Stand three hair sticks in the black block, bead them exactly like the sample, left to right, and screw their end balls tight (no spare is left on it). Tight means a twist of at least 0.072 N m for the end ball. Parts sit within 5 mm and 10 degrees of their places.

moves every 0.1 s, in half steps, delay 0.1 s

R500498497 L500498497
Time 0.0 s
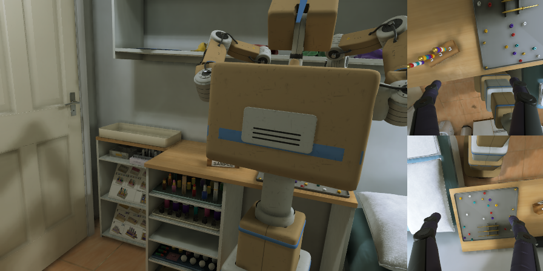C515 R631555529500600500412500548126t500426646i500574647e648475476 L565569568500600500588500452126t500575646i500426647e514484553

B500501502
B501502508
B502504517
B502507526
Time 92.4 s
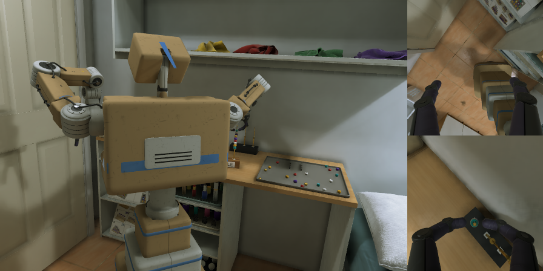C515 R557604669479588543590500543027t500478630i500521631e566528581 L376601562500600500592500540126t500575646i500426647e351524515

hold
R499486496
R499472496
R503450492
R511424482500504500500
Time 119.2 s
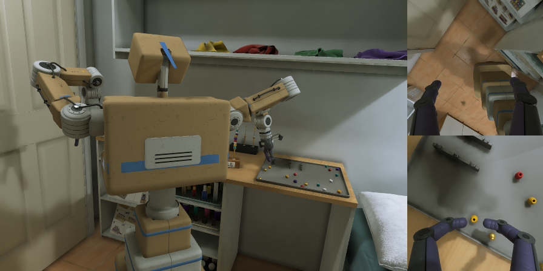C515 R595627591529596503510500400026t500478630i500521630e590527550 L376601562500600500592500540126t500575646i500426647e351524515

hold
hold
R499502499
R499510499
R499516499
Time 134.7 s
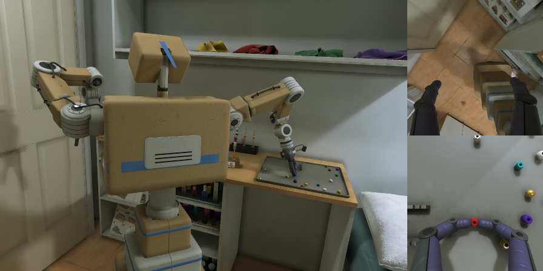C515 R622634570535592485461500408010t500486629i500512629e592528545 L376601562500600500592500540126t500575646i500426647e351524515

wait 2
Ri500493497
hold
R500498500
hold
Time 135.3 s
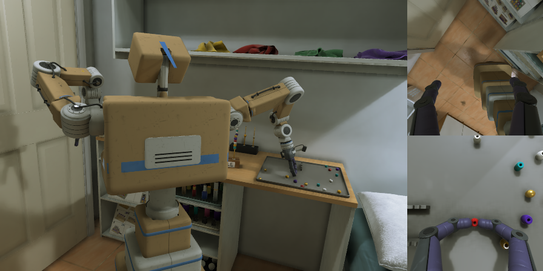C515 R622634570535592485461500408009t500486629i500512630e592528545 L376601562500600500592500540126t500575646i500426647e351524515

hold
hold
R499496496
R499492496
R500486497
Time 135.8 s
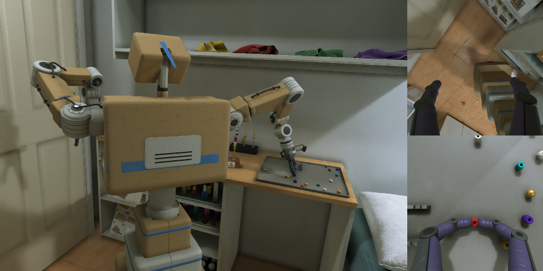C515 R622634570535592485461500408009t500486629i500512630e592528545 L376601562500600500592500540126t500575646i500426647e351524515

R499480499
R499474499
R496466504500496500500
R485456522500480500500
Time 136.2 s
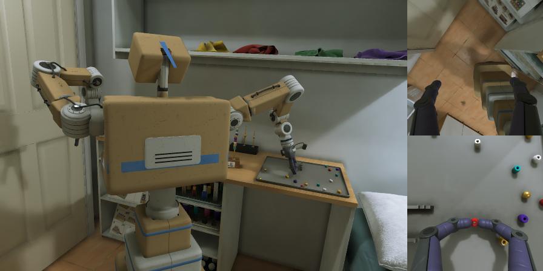C515 R621630570536592485461500408009t500486629i500512630e591524544 L376601562500600500592500540126t500575646i500426647e351524515

R471448542500462500500
R458446561500446500500
R450452574500438500500
R449458578500434500500
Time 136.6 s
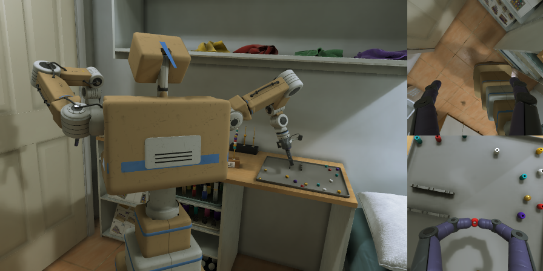C515 R615620581539592496490500400009t500486629i500512630e588519543 L376601561500600500592500540126t500575646i500426647e351524515

R449458581500432500500
R450458579500434500500
R449456581501432501500
R446456580503432500500
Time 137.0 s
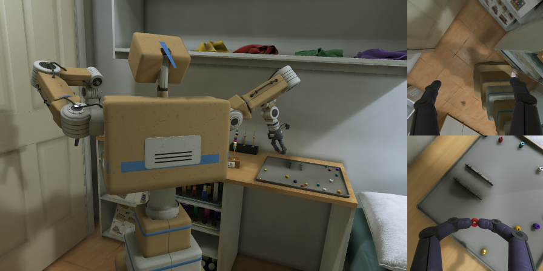C515 R604612599536592514538499408009t500486629i500512630e586515545 L376601562500600500592500540126t500575646i500426647e351524515

R447456579503434500500
R449456578501434501500
R449456581501432501500
R449456581501432501500
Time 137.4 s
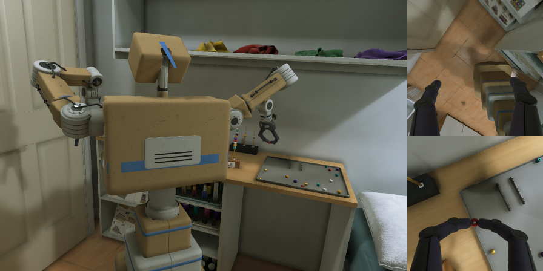C515 R593603616525592530577500436009t500486629i500512630e583514547 L376601562500600500592500540126t500575646i500426647e351524515

R449456578501434501500
R447458579503434500500
R447460582503432500500
R447466582500430500500
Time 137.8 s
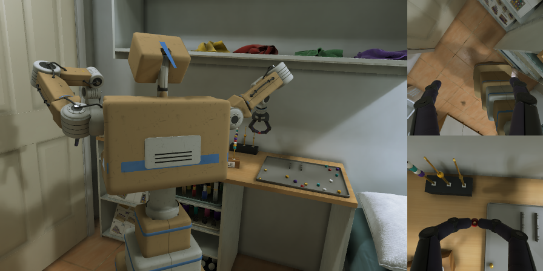C515 R581595634508592538598500479009t500486629i500512630e579513555 L376601562500600500592500540126t500575646i500426647e351524515

R447472582500432500500
R447480579503436500500
R452484572504440502500
R466490552501456501500
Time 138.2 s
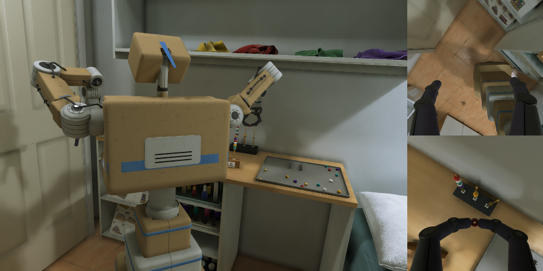C515 R570590651490592537596500527009t500486629i500512630e569514569 L376601562500600500592500540126t500575646i500426647e351524515

R480494531501474501500
R489500515503488500500
R496502504503494500500
R499504499
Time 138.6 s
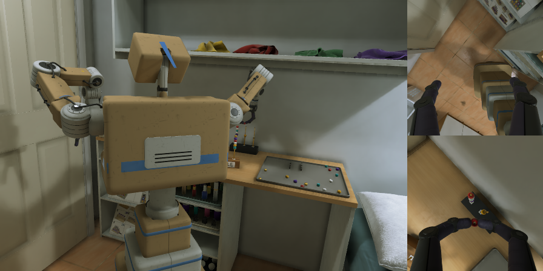C515 R566590658483592535590500544009t500486629i500512630e566517574 L376601562500600500592500540126t500575646i500426647e351524515

R499504496
hold
hold
R500496497
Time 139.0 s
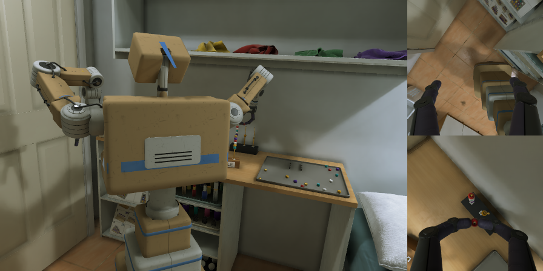C515 R566591658483592535590500544009t500486629i500512630e566517574 L376601562500600500592500540126t500575646i500426647e351524515

hold
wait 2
R504498504
R512498513
R517500522i500492496
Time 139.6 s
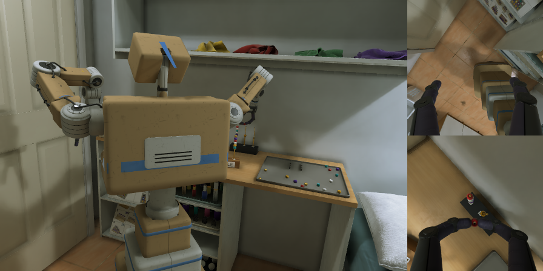C515 R567592660483592535590500544009t500486629i500512630e565519576 L376601561500600500592500540126t500575646i500426647e351524515

R517500525
R513502518
R509502510
R505502503
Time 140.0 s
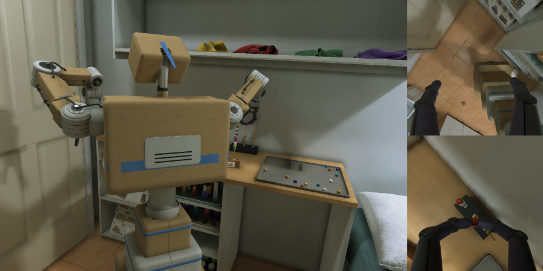C515 R570593664482592535590500544009t500486629i500512630e563523580 L376601562500600500592500540126t500575646i500426647e351524515

R500502500
R497506497
R499510496
R500516494
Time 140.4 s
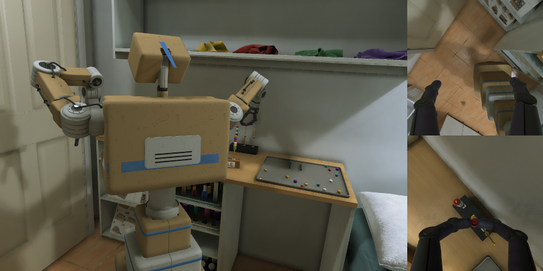C515 R570595665483592535590500544009t500486629i500512630e563524581 L376601562500600500592500540126t500575646i500426647e351524515

R499520493
R498528494
R498534494
R499536493
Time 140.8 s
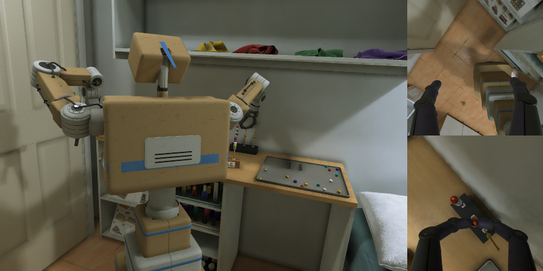C515 R570601665483592535590500544009t500486629i500512630e564527581 L376601562500600500592500540126t500575646i500426647e351524515

R499532493
R498520494
R498510494
R499504496
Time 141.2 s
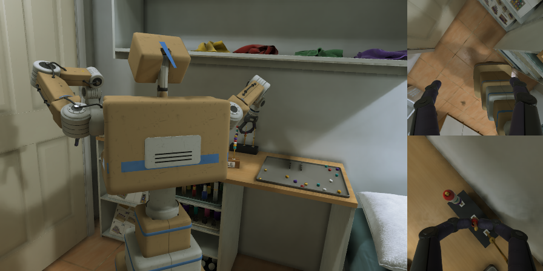C515 R570607664483592535590500544009t500486629i500512630e566529581 L376601562500600500592500540126t500575646i500426647e351524515

hold
hold
R499496496
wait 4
R498496494
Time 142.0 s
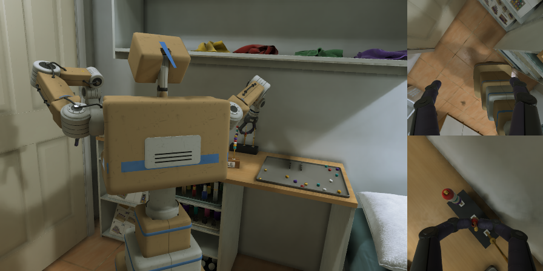C515 R570607664483592535590500544009t500486629i500512630e566529581 L376601562500600500592500540126t500575646i500426647e351524515

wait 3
Rt500502499i500496498
Rt500501500i500499500
Rt500498500i500502500
Rt500495500i500504500
Rt500491501i500508500
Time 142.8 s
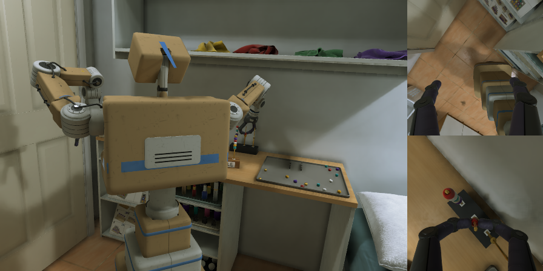C515 R570607664483592535590500544012t500485630i500513630e566529581 L376601562500600500592500540126t500575646i500426647e351524515

Rt500493500i500508500
Rt500497500
Ri500502500
Rt500501500
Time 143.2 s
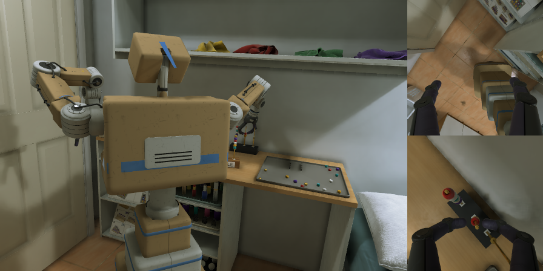C515 R570607664483592535590500544027t500478630i500521630e566529581 L376601562500600500592500540126t500575646i500426647e351524515

hold
R500488497
R500474497
R499450496
R499422493
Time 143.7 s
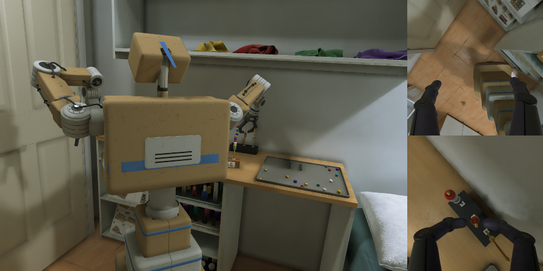C515 R570603664482592535590500544026t500478630i500521630e565526580 L376601562500600500592500540126t500575646i500426647e351524515

R506416473500512500500
R516432446501532499500
R527458419501552499500
R534486403500564497500
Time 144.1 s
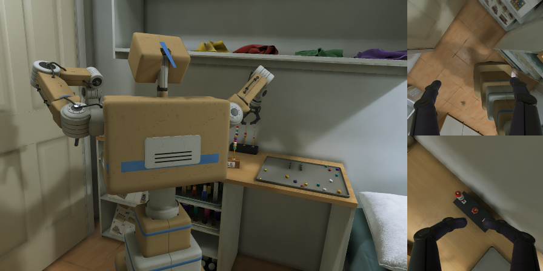C515 R574589655490591539597500525026t500478630i500521630e570514569 L376601562500600500592500540126t500575646i500426647e351524515

R536508399500566497500
R537518397499562496500
R537522397499560496500
R536526396500562497500
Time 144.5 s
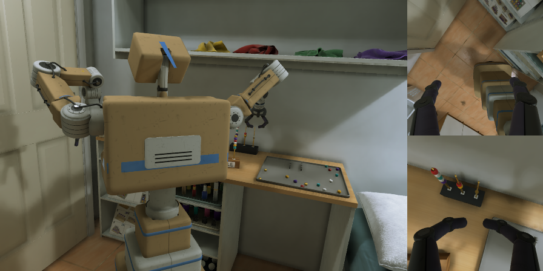C515 R582593634510591540598498480026t500478630i500521630e578511552 L376601562500600500592500540126t500575646i500426647e351524515

R534528397500562497500
R537528397500562497500
R537528397500564497500
R537528400500564497500
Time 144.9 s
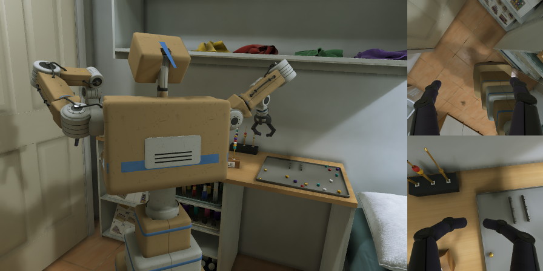C515 R590599613528590533579497439026t500478630i500521630e582510543 L376601561500600500592500540126t500575646i500426647e351524515

R535528401500564497500
R534528400502564496500
R536528399502564496500
R535528401500562497500
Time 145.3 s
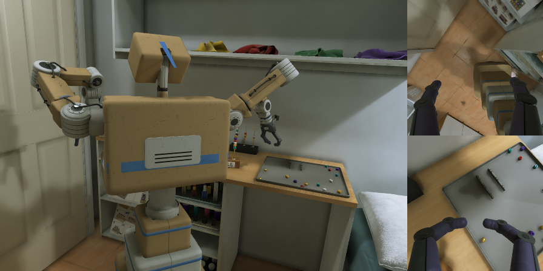C515 R598605593542589518544498410026t500478630i500521630e583509539 L376601562500600500592500540126t500575646i500426647e351524515

R537528400500564497500
R535526401500564497500
R534526400500564497500
R534528400500562497500
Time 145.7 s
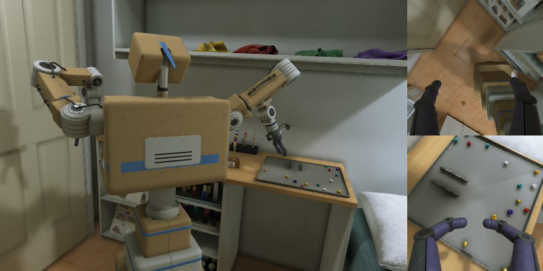C515 R606612572547588498500498400026t500478630i500521630e584510538 L376601562500600500592500540126t500575646i500426647e351524515

R535530401501560499500
R534534406501556499500
R530538417500550497500
R520542445500538497500
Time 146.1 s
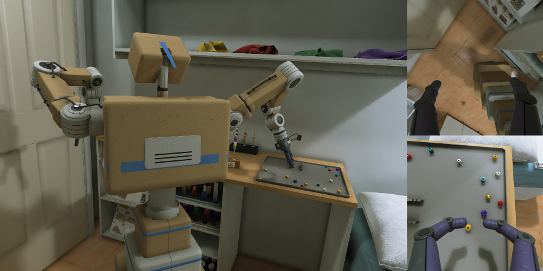C515 R613620552543588481460500408026t500478630i500521630e587514535 L376601561500600500592500540126t500575646i500426647e351524515

R512536468499524499500
R502526485500512500500
R499514493
R500506497
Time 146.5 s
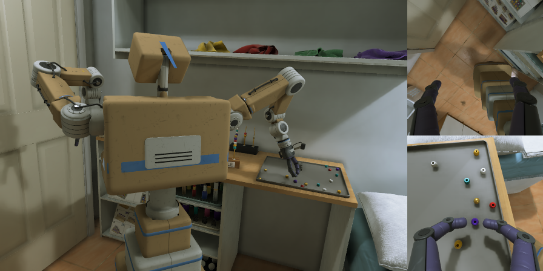C515 R615626548541588475449500414026t500478630i500521630e589518538 L376601562500600500592500540126t500575646i500426647e351524515

hold
R499498499
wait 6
R500498500
hold
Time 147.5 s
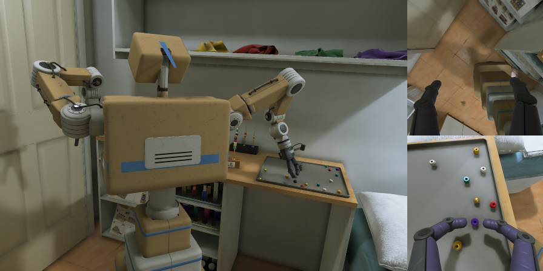C515 R615627548541588476449500414026t500478630i500521630e589518538 L376601561500600500592500540126t500575646i500426647e351524515

hold
hold
R500502497
R499510496
R497518497
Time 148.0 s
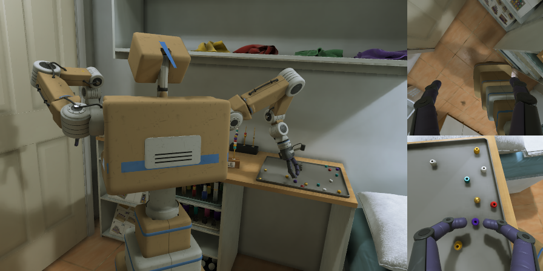C515 R615628548541588475450500414026t500478630i500521630e590519539 L376601561500600500592500540126t500575646i500426647e351524515

R499520499
R499520499
R500516497
R500510497
